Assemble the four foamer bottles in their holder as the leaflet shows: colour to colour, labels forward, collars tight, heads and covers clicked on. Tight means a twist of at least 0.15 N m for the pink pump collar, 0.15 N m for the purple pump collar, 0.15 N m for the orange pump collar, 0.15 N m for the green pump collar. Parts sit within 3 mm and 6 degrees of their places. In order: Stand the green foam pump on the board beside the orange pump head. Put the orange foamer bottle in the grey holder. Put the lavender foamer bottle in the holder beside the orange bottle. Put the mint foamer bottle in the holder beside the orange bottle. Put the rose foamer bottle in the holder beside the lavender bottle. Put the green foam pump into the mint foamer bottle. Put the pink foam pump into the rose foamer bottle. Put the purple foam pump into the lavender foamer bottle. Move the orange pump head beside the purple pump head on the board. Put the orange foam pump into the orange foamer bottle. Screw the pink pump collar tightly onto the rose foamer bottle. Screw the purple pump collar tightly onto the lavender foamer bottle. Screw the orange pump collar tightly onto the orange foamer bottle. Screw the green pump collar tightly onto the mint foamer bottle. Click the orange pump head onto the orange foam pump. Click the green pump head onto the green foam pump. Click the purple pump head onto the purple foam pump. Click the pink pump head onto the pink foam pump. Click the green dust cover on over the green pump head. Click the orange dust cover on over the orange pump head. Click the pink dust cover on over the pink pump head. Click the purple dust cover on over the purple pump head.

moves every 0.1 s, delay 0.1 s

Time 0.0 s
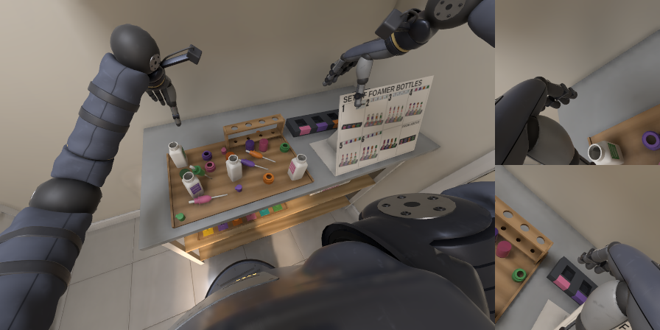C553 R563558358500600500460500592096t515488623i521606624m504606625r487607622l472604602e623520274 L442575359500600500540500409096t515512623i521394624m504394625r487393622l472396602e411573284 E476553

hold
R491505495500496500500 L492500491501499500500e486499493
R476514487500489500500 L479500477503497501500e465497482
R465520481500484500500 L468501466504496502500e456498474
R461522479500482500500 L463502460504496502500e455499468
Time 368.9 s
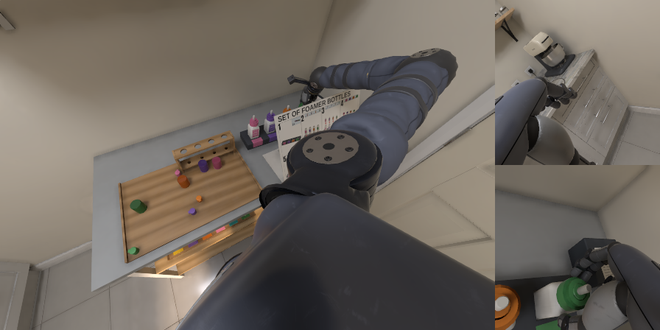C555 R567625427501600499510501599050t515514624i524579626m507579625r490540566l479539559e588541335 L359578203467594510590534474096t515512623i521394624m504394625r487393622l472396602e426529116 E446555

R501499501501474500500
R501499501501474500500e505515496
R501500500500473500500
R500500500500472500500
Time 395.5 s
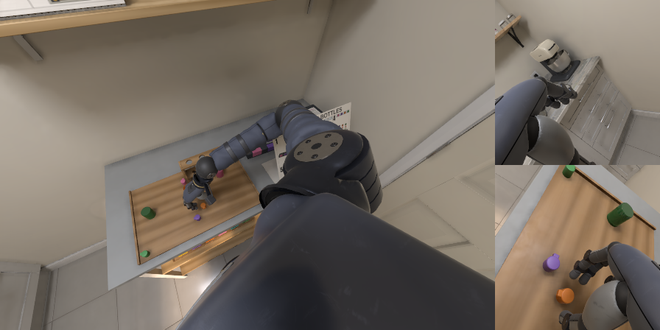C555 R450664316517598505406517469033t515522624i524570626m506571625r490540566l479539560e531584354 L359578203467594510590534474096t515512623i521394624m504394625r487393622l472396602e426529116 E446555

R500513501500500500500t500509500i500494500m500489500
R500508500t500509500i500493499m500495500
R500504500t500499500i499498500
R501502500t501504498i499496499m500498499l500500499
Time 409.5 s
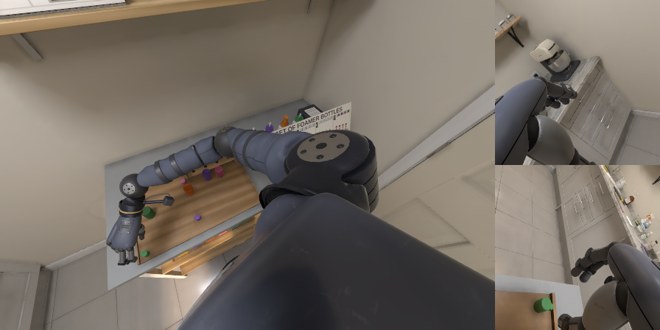C555 R405654271477595480500480402051t515513624i524580625m507580625r490540566l479540559e482595331 L359577203467594510590534474096t515512623i521394624m504394625r487393622l472396602e427529116 E446555

R499508499500500501500e499504495
Re501500500
R501500501
R500501501t500505500i500496500m500496500
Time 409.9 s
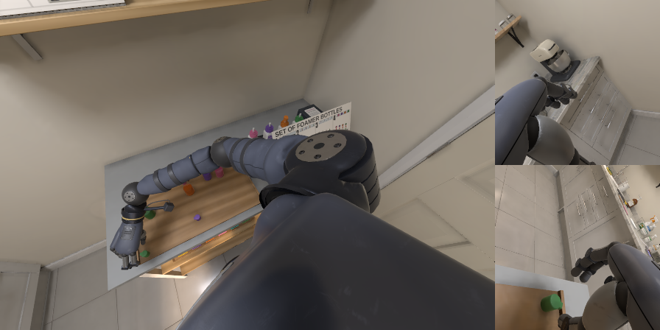C555 R403658270477595480502479402051t515513624i524580625m507580625r490540566l479540559e482596330 L359577203467594510590534474096t515512623i521394624m504394625r487393622l472396602e426529116 E446555

R500508501500501500500t500512500i500488500m500488500
R500516500500502500500t500512500
R501518500500502501500t500510500i500489500m500488500
R501516500500502501500t500508500i500489500m500488500
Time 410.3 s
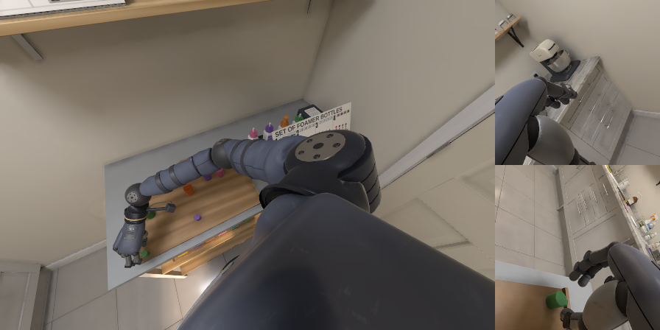C555 R404663270476595480500479402029t515524624i524569625m507569625r490540566l479540559e483599328 L359577203467594510590534474096t515512623i521394624m504394625r487393622l472396602e426529116 E446555

R500512500t500508500i500493500m500495500
R500508500500501500500t500508500i500495500m500495500
R500504500t501500500i500499500
Rt501504499i499496499m499494498r500501498l500500499
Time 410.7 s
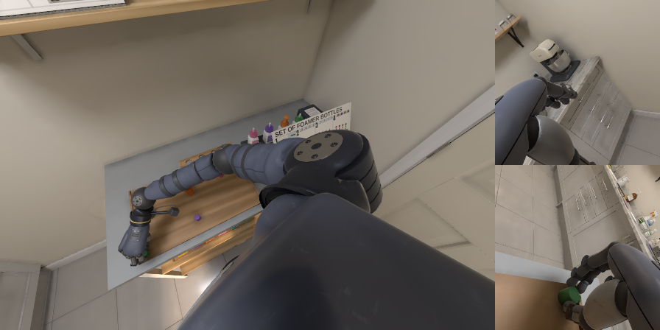C555 R403667270475595480498479402016t514531624i524561626m507562626r490540566l479540559e483600326 L359577203467594510590534474096t515512623i521394624m504394625r487393622l472396602e426529116 E446555

Rt502510496i499493497m499492496r500500497l500500497
Rt502513496r500500497
Rt502514496i499492498m500491497r500500497
Rr500500497l501501498
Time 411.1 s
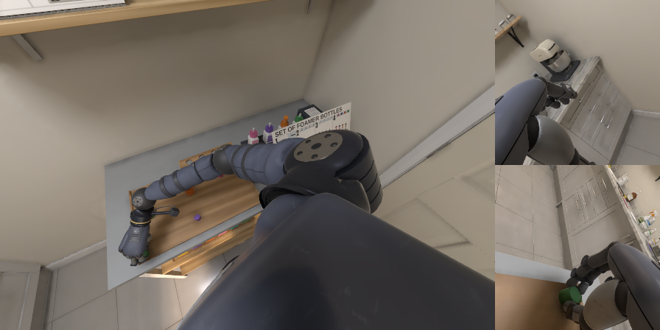C555 R403668270475595480498479402014t515531624i524560625m506560625r490540563l479540557e483601326 L359577203467594510590534474096t515512623i521394624m504394625r487393622l472396602e426529116 E446555

Rr500500497l501501498
Rr500500497l500501498
hold
Rr500501497l500500498
R501499501
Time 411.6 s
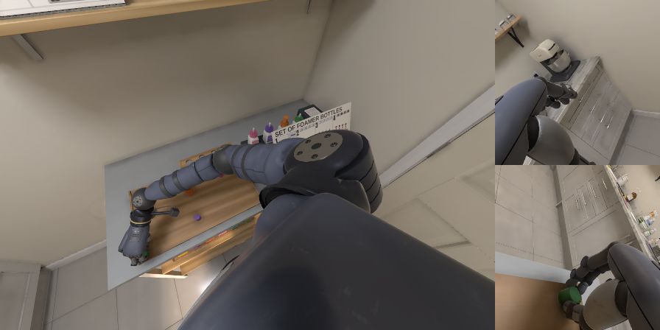C555 R403667270475595480498479402014t514531624i524559625m507559625r490540559l479541554e483601326 L359577203467594510590534474096t515512623i521394624m504394625r487393622l472396602e426529116 E446555

R501487501l500501498
R500471501e500485515
R499457501t502515496r499501499l500501499e499479520
R500450500e499477520
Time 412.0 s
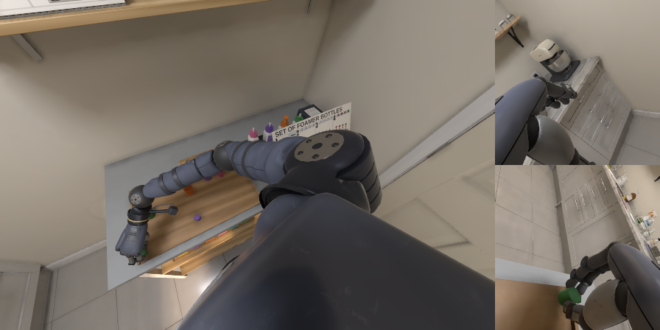C555 R403659270475595481498480402014t515530624i524559625m507559625r490541557l478542552e483595332 L359577203467594510590534474096t515512623i521394624m504394625r487393622l472396602e426529116 E446555

R501447500500502500500e501476520
R501447501500507500500m499493497r500502499e504474521
R505449505500516499500e512472526
R510452511500523499500e521469531
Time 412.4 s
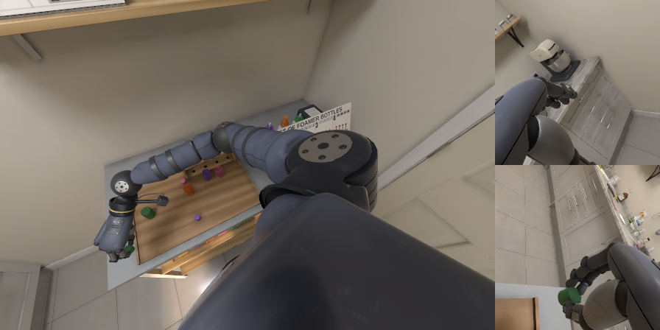C555 R404639271474595482493480402013t515530624i524559625m506559625r490542556l478542551e484587339 L359577203467594510590534474096t515512623i521394624m504394625r487393622l472396602e426529116 E446555

R519462522499527500500
R527474532499528500500
R532486537499528500500
R533495539499528500500
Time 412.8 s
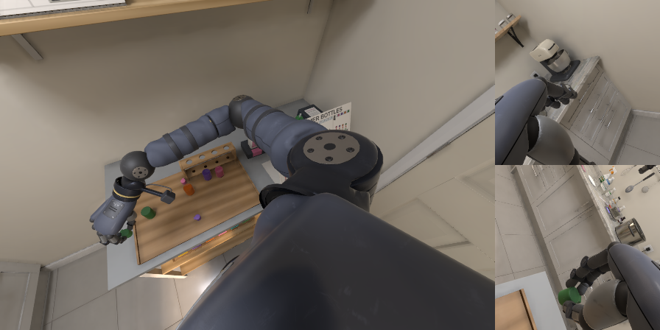C555 R413621282468595495452480415013t515530624i524559625m506559625r490543556l478542551e504573355 L359577203467594510590534474096t515512623i521394624m504394625r487393622l472396602e426529116 E446555

R533499540499528500500
R532500541500528500500
R532500541500528499500
R532500541500528499500
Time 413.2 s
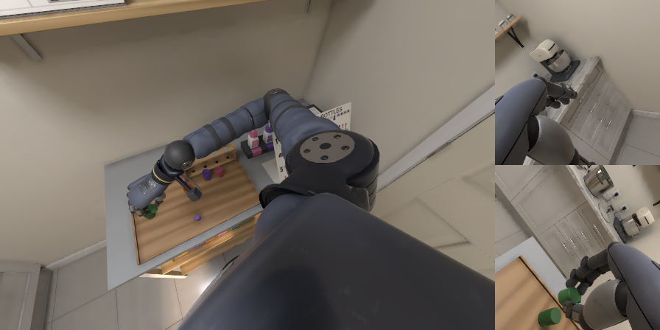C555 R426620298468595506424479438013t515530624i524559625m506559625r490543556l478542551e523575358 L359577203467594510590534474096t515512623i521394624m504394625r487393622l472396602e426529116 E446555

R531501541501528500500
R531501541501528500500t500515496
R531501541500528499500
R531501542500528499500
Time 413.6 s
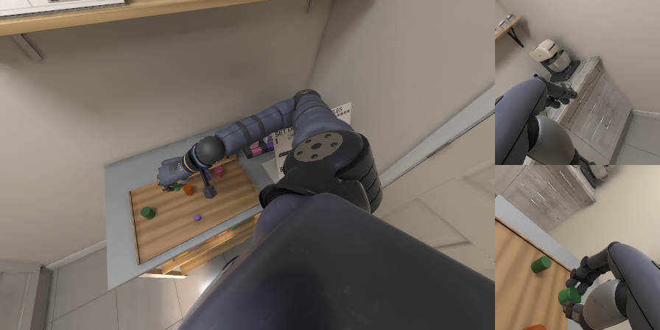C555 R442620319475595520404479480013t515530624i524559625m506559625r490543556l478542551e548573356 L359577203467594510590534474096t515512623i521394624m504394625r487393622l472396602e426529116 E446555

R531501542501528499500
R531500542501528500500
R531500542500528500500
R531501542500528499500
